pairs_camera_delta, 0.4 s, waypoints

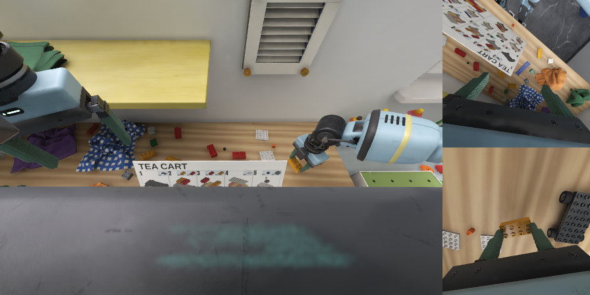R 317 63 610, -1 54 84, 38 78 -50, 57. L -233 2 259, 1 54 84, -92 34 -21, 110. Base. Head 0 57. Camera 621, 0 -55 -84

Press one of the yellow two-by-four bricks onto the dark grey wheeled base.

R: position x=+9 y=+94 z=-62 rotation rx=-0.2 ry=+8.4 rz=+12.9 grip=-16 | L: position x=+0 y=+0 z=+0 | base forward=+0 left=+0 turn_left=+0.0 | head pan=+0.1 tilt=-0.1
